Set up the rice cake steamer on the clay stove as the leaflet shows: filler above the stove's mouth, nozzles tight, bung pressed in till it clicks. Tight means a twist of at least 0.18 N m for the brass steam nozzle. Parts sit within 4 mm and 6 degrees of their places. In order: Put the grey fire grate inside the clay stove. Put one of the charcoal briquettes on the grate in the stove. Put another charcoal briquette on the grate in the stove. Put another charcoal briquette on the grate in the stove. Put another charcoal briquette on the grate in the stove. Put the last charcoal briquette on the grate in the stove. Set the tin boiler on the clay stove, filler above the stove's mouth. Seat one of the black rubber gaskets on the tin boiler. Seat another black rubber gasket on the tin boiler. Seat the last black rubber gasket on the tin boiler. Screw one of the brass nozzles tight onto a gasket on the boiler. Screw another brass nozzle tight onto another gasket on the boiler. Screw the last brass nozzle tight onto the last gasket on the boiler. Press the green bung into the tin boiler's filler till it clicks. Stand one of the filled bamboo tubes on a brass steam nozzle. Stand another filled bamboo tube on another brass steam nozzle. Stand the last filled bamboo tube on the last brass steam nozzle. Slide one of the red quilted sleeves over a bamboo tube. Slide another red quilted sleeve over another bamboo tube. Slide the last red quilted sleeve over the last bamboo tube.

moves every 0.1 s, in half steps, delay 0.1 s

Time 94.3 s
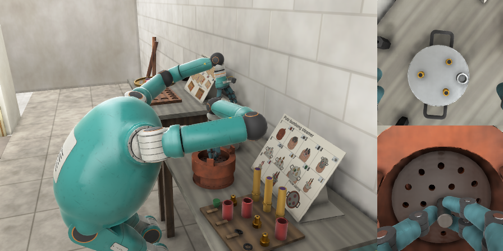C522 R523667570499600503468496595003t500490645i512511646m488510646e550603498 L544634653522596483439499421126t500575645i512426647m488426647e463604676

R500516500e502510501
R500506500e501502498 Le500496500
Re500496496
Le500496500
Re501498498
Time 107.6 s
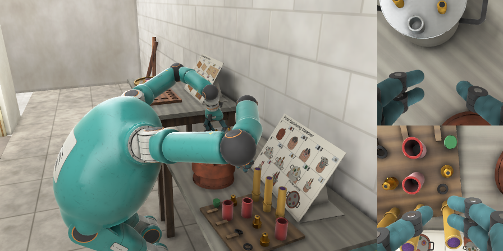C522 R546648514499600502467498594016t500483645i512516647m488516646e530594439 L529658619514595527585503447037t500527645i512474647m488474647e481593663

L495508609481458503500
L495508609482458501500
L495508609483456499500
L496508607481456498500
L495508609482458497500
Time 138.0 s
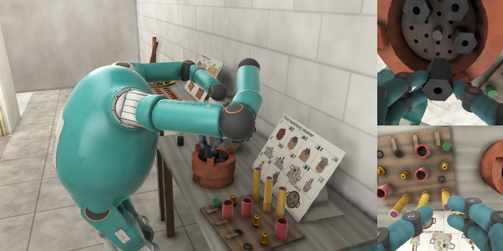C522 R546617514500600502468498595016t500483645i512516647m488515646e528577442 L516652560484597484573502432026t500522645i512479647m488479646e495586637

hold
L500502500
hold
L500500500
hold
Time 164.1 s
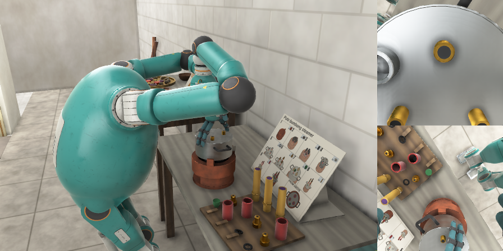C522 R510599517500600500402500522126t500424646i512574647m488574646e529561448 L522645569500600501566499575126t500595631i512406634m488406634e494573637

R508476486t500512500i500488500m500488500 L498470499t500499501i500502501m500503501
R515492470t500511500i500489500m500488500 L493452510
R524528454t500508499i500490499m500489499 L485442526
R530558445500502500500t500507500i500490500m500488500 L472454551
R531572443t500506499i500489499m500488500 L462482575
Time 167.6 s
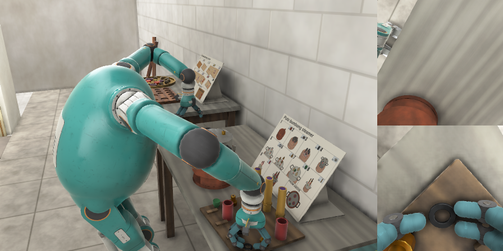C522 R545692457500600500405500530029t500477630i512522631m488522631e505584417 L494647623500600501567500575126t500595632i512407634m488407634e445569675

Rt500503500i500495500m500496500
Rt500504500m500495500
Rt500504500i500495500m500495500
Rt500504500i500496500m500495500
Rt500499499i500499499m500499499
Rt500500499i500499499m500499499
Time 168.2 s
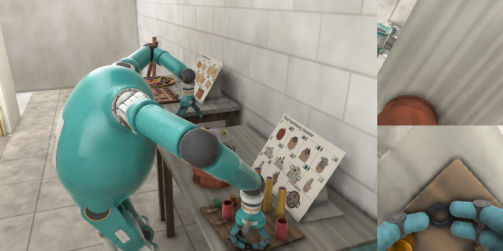C522 R545691458500600500405500530021t500480630i512517631m488518631e505584417 L494647623500600501567500575126t500595632i512407634m488407634e445569675

Rt500501499i500498499m500498499
Rt500502499
hold
hold
R500476500
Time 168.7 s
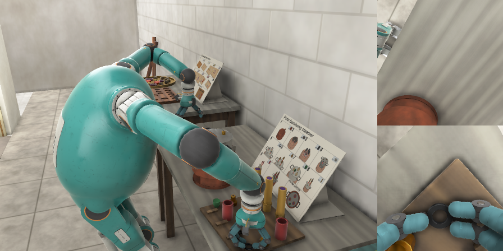C522 R545691458500600500405500530021t500480629i512517631m488517631e505584417 L494647623500600501567500575126t500595632i512407634m488407634e445569675

R500450500
R501426503
R499412506500498500500
R497400516
R497398532500498500500
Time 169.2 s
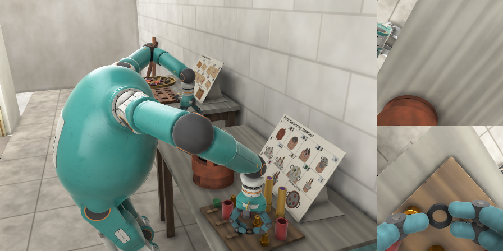C522 R545674458500600500404500530020t500480629i512516631m488517630e501574416 L494647623500600501567499575126t500595632i512407634m488407634e445569675

R495408552499496502500
R494420569
R493436584500498500500
R492450595
R493462603500498500500
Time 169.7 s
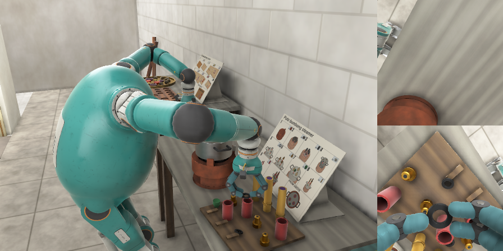C522 R543652476501600500404501527020t500480629i512516631m488517630e501568417 L494647623500600501567500575126t500595632i512407634m488407634e445569675

R494472606e572548546
R491480607500498500500
R491482609
R491482609500498500500
R492480610502496501500
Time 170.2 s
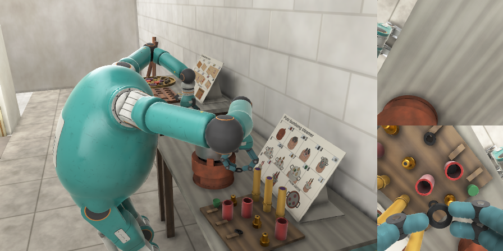C522 R540645505500600499403501526020t500480629i512516631m488517630e520581430 L494647623500600501567500575126t500595632i512407634m488407634e445569675

R491482607
R491482609
R491482609500498500500
R491482609e541504609
R491482609501498498500
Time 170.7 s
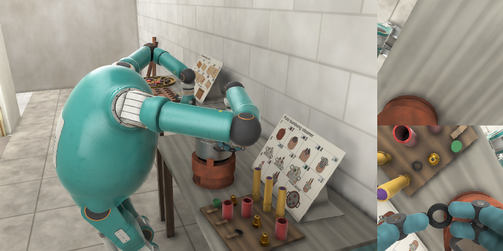C522 R538640535500600499403500523020t500480629i512516631m488517630e536589457 L494647623500600501567499575126t500595632i512407634m488407634e445569675

R491480607501496498500
R491482609
R491482607502498501500
R492484601502498501500
R493490588
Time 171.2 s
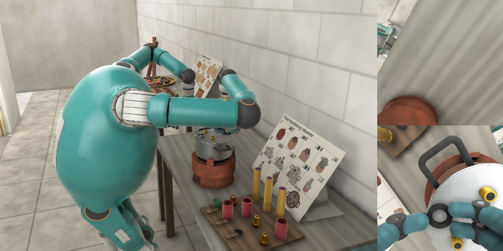C522 R535635564500600499402500521020t500480629i512516631m488517630e542588487 L494647623500600501567499575126t500595632i512407634m488407634e445569675

R494502565
R496510544501498498500
R498508521
R499502506
hold
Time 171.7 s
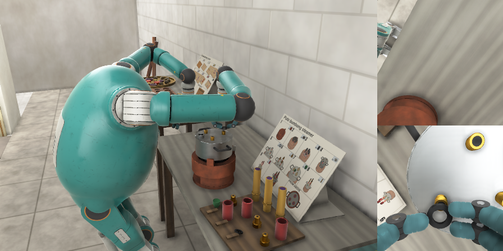C522 R534636577501600499402501520020t500480629i512516631m488517630e540588503 L494647623500600501567500575126t500595632i512407634m488407634e445569675

hold
R498506495499500502500
R496510490498500504500
R496508490
hold
hold
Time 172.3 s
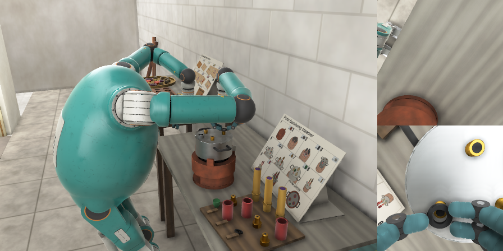C522 R533637575499600499402500520020t500480629i512516631m488517630e540589501 L494647623500600501567500575126t500595632i512407634m488407634e445569675

hold
R500500500498500499500
R498502499497500497500
R498506499
R498508499
R500510500
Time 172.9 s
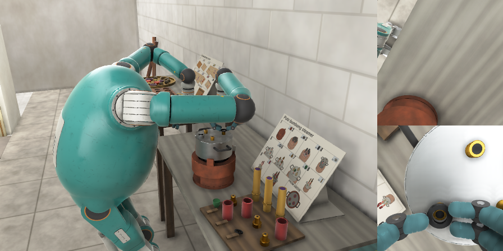C522 R533638575501600497402501520020t500480629i512516631m488517630e540589502 L494647623500600501567500575126t500595632i512407634m488407634e445569675

R500512500
R500514500
R500512500
R500510500
R500510500
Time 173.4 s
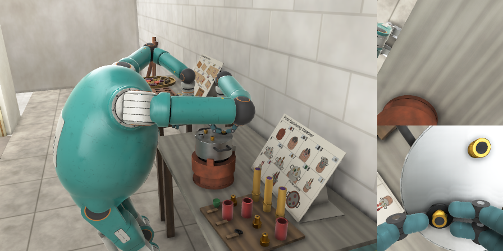C522 R533641575501600497402501520020t500480629i512516631m488517631e540591502 L494647623500600501567500575126t500595632i512407634m488407634e445569675

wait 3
Rt500501500
Rt500501500i500499500m500499500
Rt500498500i500502500m500502500
Rt500497500i500503500m500503500
Ri500503500m500503500
Rt500499500i500504500m500503500
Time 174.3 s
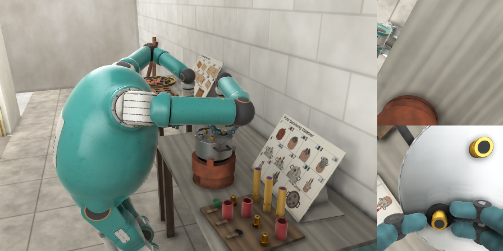C522 R533642575501600497402501520025t500477630i512518631m488519631e540591502 L494647623500600501567500575126t500595632i512407634m488407634e445569675

hold
Rt500501500
R500488500t500500499m500501500
R500466500t500499500i500501500
R500440500500502500500t500499500e503458503
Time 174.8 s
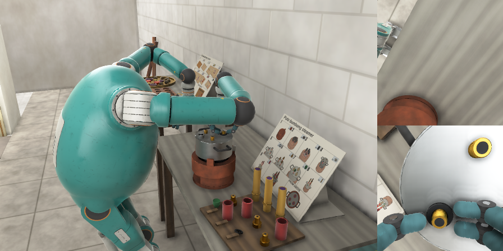C522 R533640575501600497402501520028t500477629i512522631m488522631e540591502 L494647623500600501567500575126t500595632i512407634m488407634e445569675

R500420500500508500500e504428502
R503408493500514500500e503424493
R507402479502518501500e500422478
R512426455502520501500e501434451
R522470427503522499500e503466421
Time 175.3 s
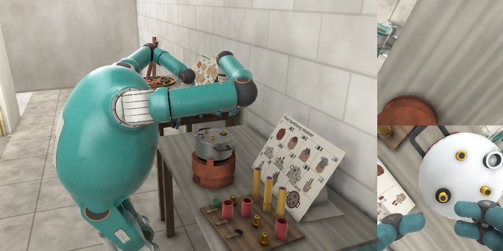C522 R534617572501600498405501530029t500476629i512522631m488522631e541574500 L494647623500600501567500575126t500595632i512407634m488407634e445569675

R529518412502522501500
R529548412503522499500
R526566418503522499500
R522572422503522499500
R523572425500522500500
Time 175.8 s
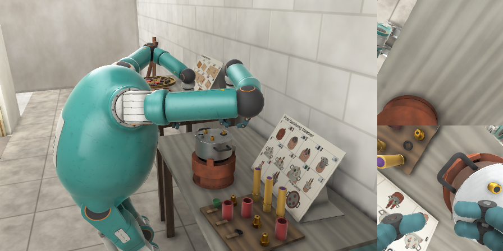C522 R541626549501600501413501549029t500476629i512522631m488522631e541575476 L494647623500600501567500575126t500595632i512407634m488407634e445569675

R524574423500522500500
R523576425501522498500
R521578431503522499500
R518582436503522499500
R519588441501522498500
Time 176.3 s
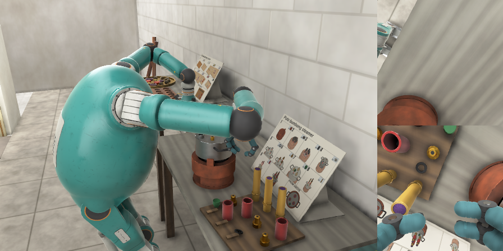C522 R547647530502600502425500566029t500476629i512522631m488522631e536584456 L494647623500600501567500575126t500595632i512407634m488407634e445569675

R516594448502522496500
R514596458503522497500
R509596469503522499500
R507590479501520498500
R503576488501516498500
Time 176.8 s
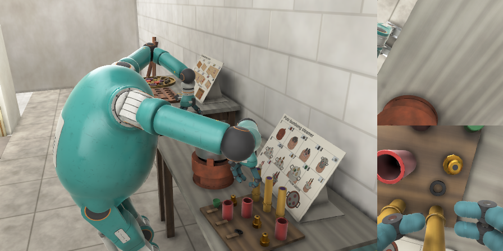C522 R551673518504600503440500580029t500476629i512522631m488522631e530594446 L494647623500600501567500575126t500595632i512407634m488407634e445569675

R501558494501512498500
R500536496501506498500
hold
R500502500
hold
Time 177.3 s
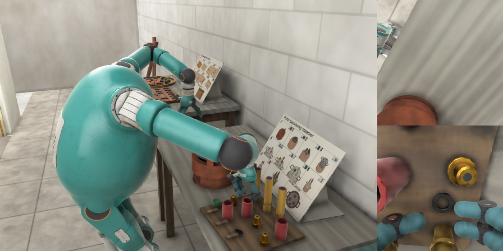C522 R551684517505600503446500584029t500476629i512522631m488522631e529601446 L494647623500600501567499575126t500595632i512407634m488407634e445569675

hold
R501518503501502498500
R502534505
R500540504
R499532502
R500518500
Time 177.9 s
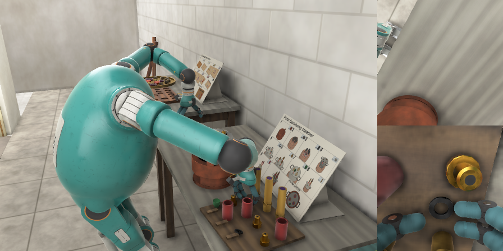C522 R551689518506600504447500585029t500476629i512522631m488522631e529605447 L494647623500600501567500575126t500595632i512407634m488407634e445569675

hold
R500500500
Rt500505500i500495500m500495500
hold
Rt500505500i500495500m500495500
Rt500503500i500496500m500496500
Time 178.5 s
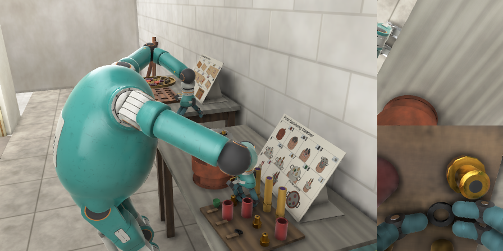C522 R552691517506600504447500585023t500480629i512519631m488519631e528606448 L494647623500600501567500575126t500595632i512407634m488407634e445569675

Rt500500499i500498499m500499499
hold
Rt500501499i500497499m500498499
Ri500498499
hold
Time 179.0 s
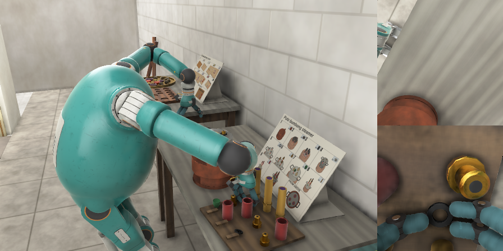C522 R551691517506600504447500585021t500480629i512517631m488517630e528606448 L494647623500600501567500575126t500595632i512407634m488407634e445569675

Rt500502499
Rm500498499
R500496500
R500478500
R500456500
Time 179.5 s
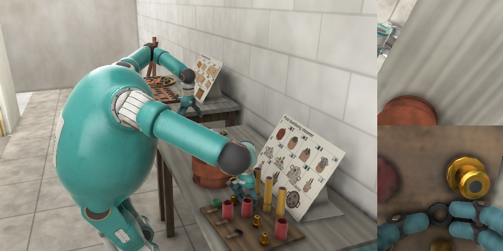C522 R551691517506600504447500585020t500480629i512517631m488516631e528606448 L494647623500600501567500575126t500595632i512407634m488407634e445569675

R500434500
R500418500e507450488
R500406500499498502500
R499400502
R495398511
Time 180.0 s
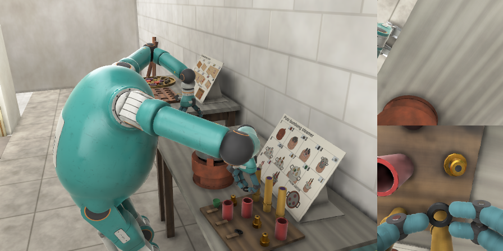C522 R551673517506600504447500585020t500480629i512517631m488516630e529596445 L494647623500600501567500575126t500595632i512407634m488407634e445569675

R490400519
R480408533
R472416545499498502500
R463428560
R459438572e531478565
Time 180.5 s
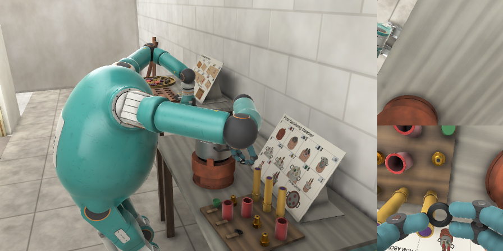C522 R547647524505600504446500584020t500480629i512517631m488516630e532585448 L494647623500600501567500575126t500595632i512407634m488407634e445569675

R454454578 L500500500
R450464581
R448472587500498500500
R448476587
R448480587
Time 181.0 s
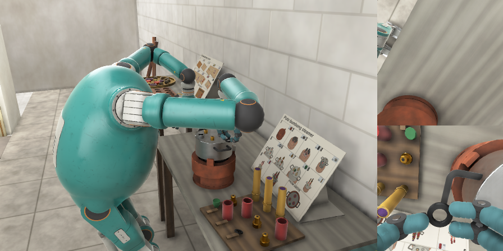C522 R534634545505600503445500584020t500480629i512517631m488516630e540582469 L494647623500600501567499575126t500595632i512407634m488407634e445569675

R447480588501500503500
R447482588
R448486587
R453502575500498500500
R461518562e488502569
